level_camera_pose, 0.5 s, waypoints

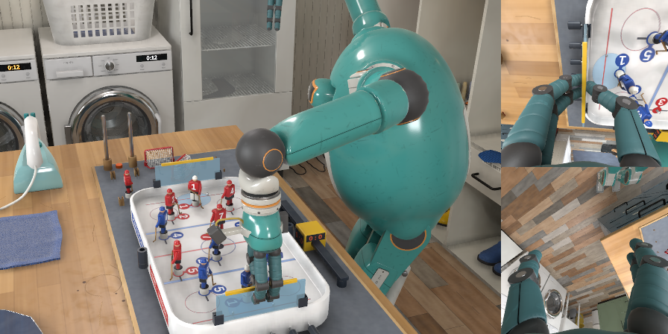R 80 405 1886, -1 100 0, -13 0 -99, 126, tips 0 -75 146, 12 74 147, -12 74 147. L 24 603 809, 3 100 -6, -29 7 96, 0, tips 0 9 145, 12 -8 146, -12 -7 147. Base. Camera 718, 0 43 90, 100 -1 0
R520601722499600500487500401126t500500500i500500500m500500500 L506651452503600494471507596000t500500500i500500500m500500500 B500500500

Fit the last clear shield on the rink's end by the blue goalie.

R520601721 L506651452503600494471507596006t500504500i500496500m500496500
